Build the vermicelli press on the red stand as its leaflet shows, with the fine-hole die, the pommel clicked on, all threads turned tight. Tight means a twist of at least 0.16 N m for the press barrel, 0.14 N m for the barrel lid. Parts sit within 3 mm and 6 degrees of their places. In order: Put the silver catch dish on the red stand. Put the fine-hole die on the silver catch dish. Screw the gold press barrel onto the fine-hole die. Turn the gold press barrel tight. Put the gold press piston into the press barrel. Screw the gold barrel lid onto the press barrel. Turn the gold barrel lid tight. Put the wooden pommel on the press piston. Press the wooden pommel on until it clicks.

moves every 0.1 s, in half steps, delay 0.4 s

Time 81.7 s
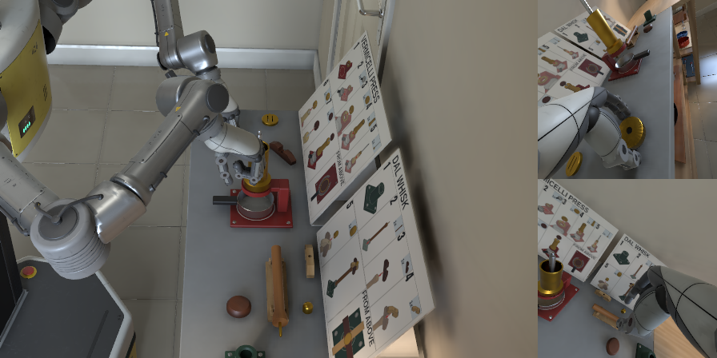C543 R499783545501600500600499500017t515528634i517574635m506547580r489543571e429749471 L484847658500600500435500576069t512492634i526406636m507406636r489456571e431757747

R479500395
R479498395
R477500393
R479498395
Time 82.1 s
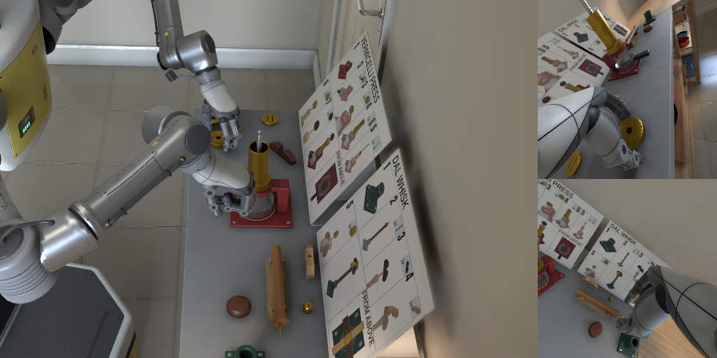C543 R495783522501600500600499500017t515528634i517574635m506547580r489543571e410749459 L484847658500600500435500576069t512492634i526406636m507406636r489456571e431757747

R480498396
R479500402
R481500411
R485498433
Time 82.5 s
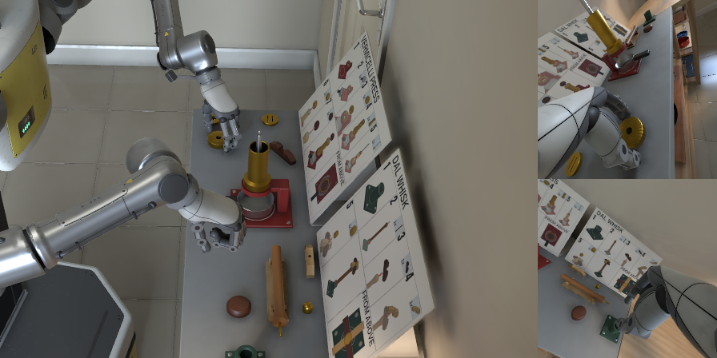C543 R491783500501600500600499500017t515528634i517574635m506547580r489543571e393747453 L483847658500600500435500576069t512492634i526406636m507406636r489456571e431757747

R491498456
R496498478 L498500501
hold
hold
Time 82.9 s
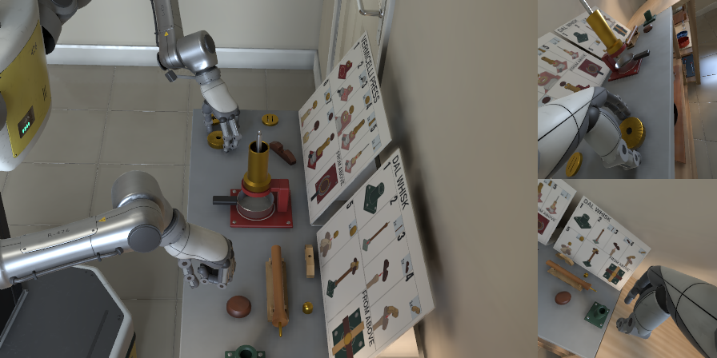C543 R487783481501600500600499500017t515528634i517574635m506547580r489543571e381744451 L483847657500600500435500576069t512492634i526406636m507406636r489456571e431757747

R497498502
hold
hold
R498500504
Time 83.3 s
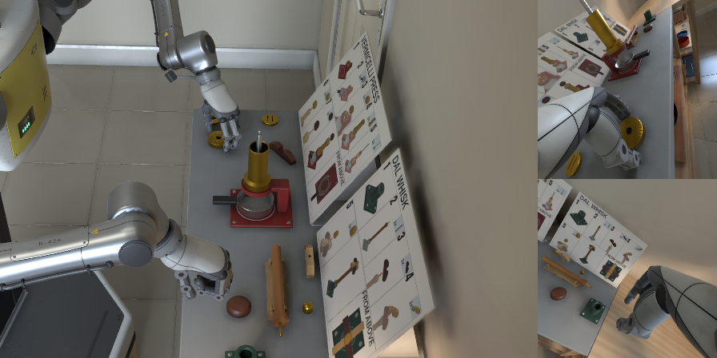C543 R487783479501600500600499500017t515528634i517574635m506547580r489543571e380744451 L484847657500600500435500576069t512492634i526406636m507406636r489456571e431757747

hold
hold
Lt500498500
Lt501495500i500503500m500504500
Lt501494500i500504500m500505500
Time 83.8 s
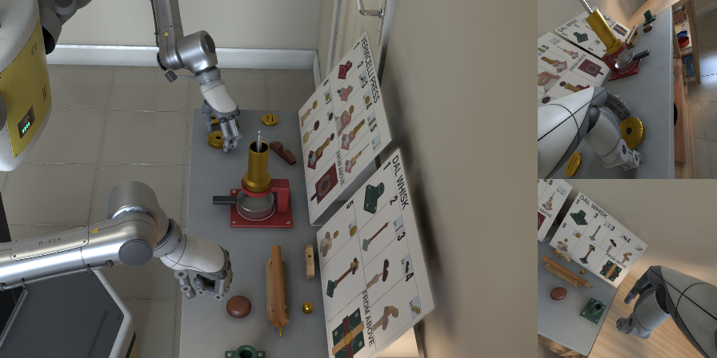C543 R487784479501600500600499500017t515528634i517574635m506547580r489543571e380744451 L483847657500600500435500576069t512492634i526406636m507406636r489456571e431757747

Lt501495500i500504500m500505500
Lt501496500i500504500m500505500
Lt501496500i500505500m500505500
Li500505500m500505500
Lt500501500i500505500m500505500
Li500505500m500506500
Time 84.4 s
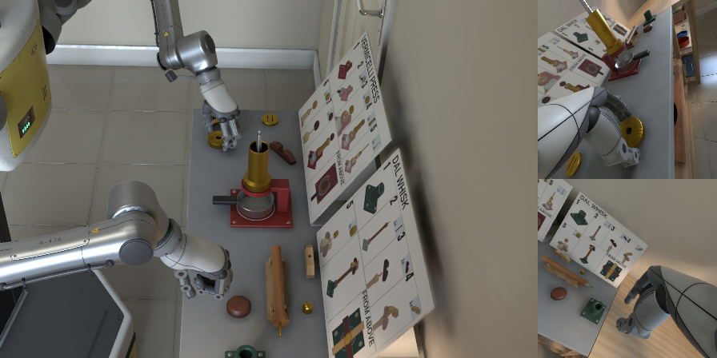C543 R487784479501600500600499500017t515528634i517574635m506547580r489543571e380744451 L483847657500600500435500576059t513486634i525410636m507411636r489456571e431757747

Li500506500m500500499
hold
Lt500494500i500502499m500503499
Lt501485499i499505499m500508499r500500497
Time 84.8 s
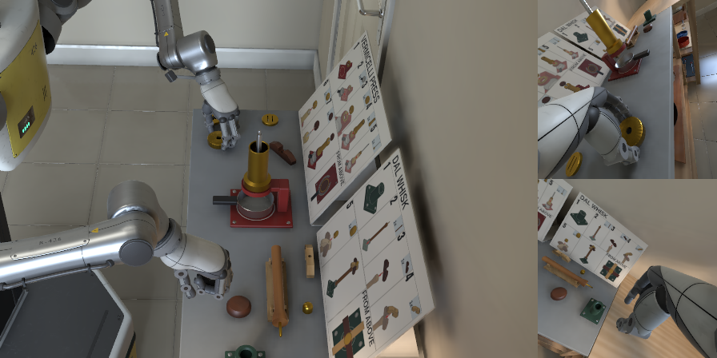C543 R487784479501600500600499500017t515528634i517574635m506547580r489543571e380744451 L483847657500600500435500576053t513485634i526416636m507416636r489456571e431757747

Lt502477497i499509498m500512498
Lt502477496i499511498r500500497
L498488501t502477496i499512498m500512497r500500497
L498474501t502477496r500500497
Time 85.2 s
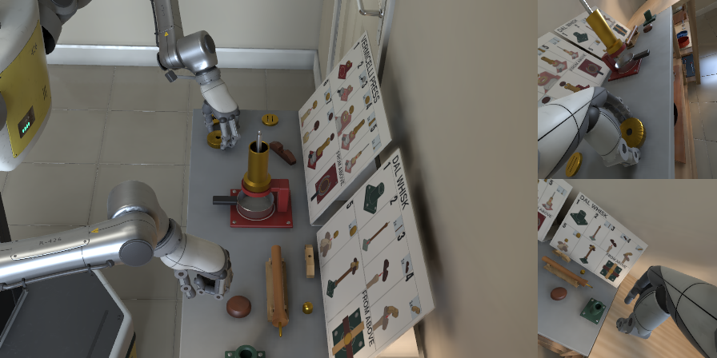C543 R487784479501600500600499500017t515528634i517574635m506547580r489543571e380744451 L483847657500600500435500576051t513486634i526419635m507418635r489456571e431757747

L497462500t501478496r500500497
L497460500t501477496r500499497
L499468498t501477496r500499497
Lt502477496r500499497
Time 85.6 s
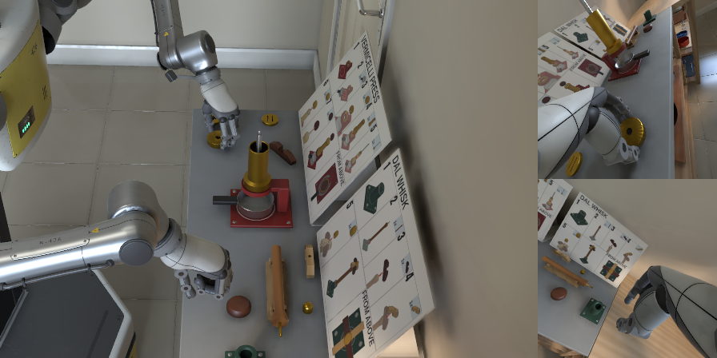C543 R487784479500600500600500500017t515528634i517574635m506547580r489543571e380744451 L484846658500600500435500576048t513484634i526419635m507419635r489456567e430755747

L498496501t502477496r500499497
Lt502477496
Lt502477496r500499498
L499486493t502477496r500499499
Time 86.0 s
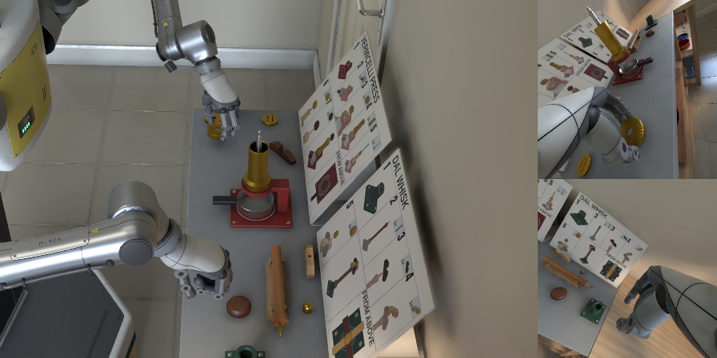C543 R487784479501600500600499500017t515528634i517574635m506547580r489543571e380744451 L483839657500600500435500576048t513484634i526419635m507419635r489455563e429751747

L505468483t502477496
L512442470t502477496
L517420456t502477496
L518406448t502477496
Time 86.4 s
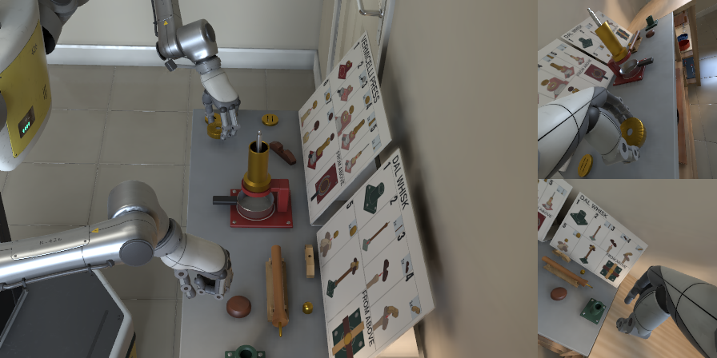C543 R487784479501600500600499500017t515528634i517574635m506547580r489543571e380744451 L484839658500600500435500576048t513484634i526419635m507419635r489454560e429751747

L519402447t502477496
L520402448t502477496
L520400448t502477496e537454469
L520400448t502477496e539452462
